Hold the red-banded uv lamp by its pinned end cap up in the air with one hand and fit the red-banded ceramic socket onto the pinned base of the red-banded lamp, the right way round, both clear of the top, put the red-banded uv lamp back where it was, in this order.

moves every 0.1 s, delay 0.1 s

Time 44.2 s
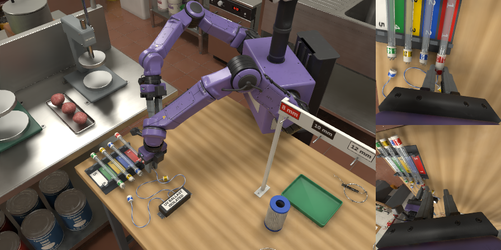C546 R461723478505582443567540563027e498669583 L458748435489599506573504568019e535650445

L502498500518501485500
L502500499518502485500
L503500499518502485500
L503500499518503485500
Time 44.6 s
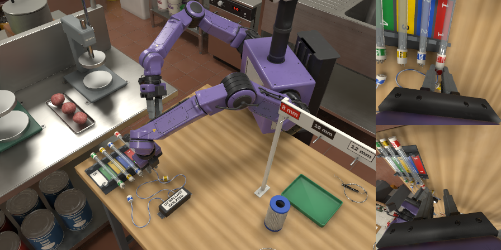C546 R461723478505582443567540563027e498669583 L458748435509595529572474564019e530660434

L503500499518502485500
L502500500518502485500
L503501499518502486500
L503503497518503492500
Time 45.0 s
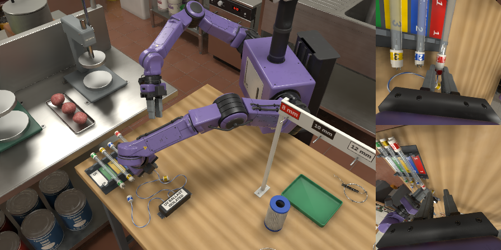C546 R461723478505582443567540563027e498669583 L459748435523586546568452555019e524674428

L504507496518502499500
L504508496515501504500
L504508497511500506500
hold
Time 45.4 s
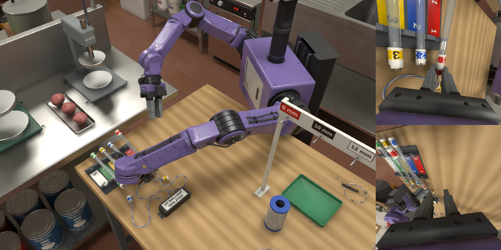C546 R461723478505582443567540563027e498669583 L460751433523576560570444544019e524681422

L501503500500500501500
L500501500493500497500
L499500501488499495500
L499499501486499494500
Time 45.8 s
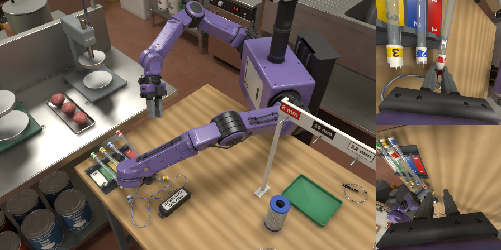C546 R461724478505582443567540563027e498669583 L460751433525579556569445547019e524680423

L499499502487499494500
L499500501491500496500
hold
hold
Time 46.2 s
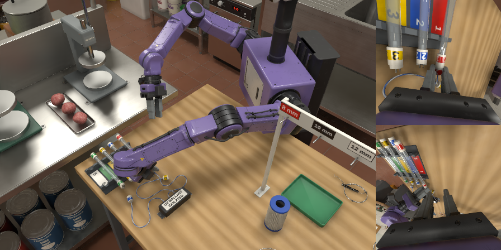C546 R461723478505582443567540563027e498669583 L460751434529584547565447554019e522679427

hold
hold
hold
L500499500
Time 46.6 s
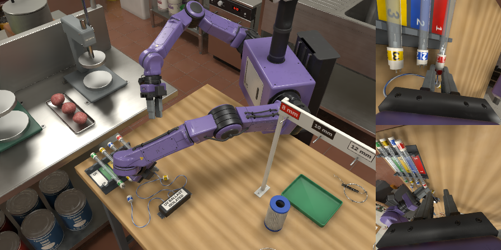C546 R461723478505582443567540563027e498669583 L460751434529584547565447554019e522679427

hold
L500500500498500499500
L500500500496500498500
L500501500494500497500
L500501500494500497500
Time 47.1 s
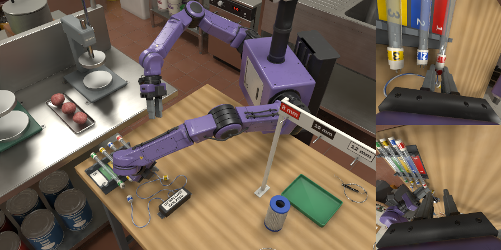C546 R461723478505582443567540563027e498669583 L460751434530585544565448556019e521679428

L501501500496500497500
L501501500497500498510
L500500500499500499507
hold
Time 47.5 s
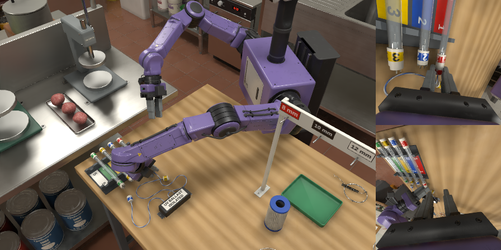C546 R461723478505582443567540563027e498669583 L460751434532586540563449558029e520680430

hold
hold
hold
L500500501495500505500
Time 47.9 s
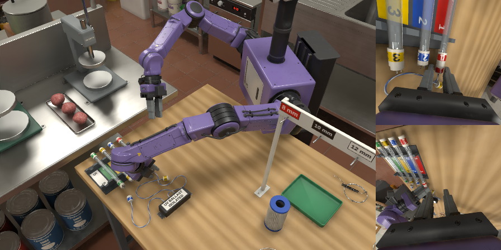C546 R461723478505582443567540563027e498669583 L460751434533586540563449558026e520680430

L499500501490500511500
L499500501485500515500
L500499500484500517503
L500499499483500517500
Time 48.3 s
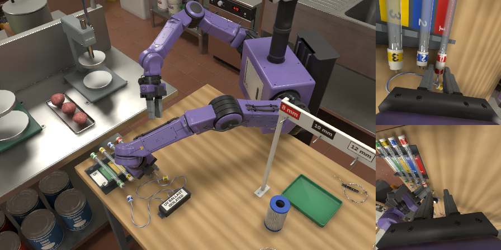C546 R461723478505582443567540563027e498669583 L460752434520594528569466564029e524668434

L499500498484500517500e519462520
L498500499484500517500
L498500499484500517500
L499499499484500517500
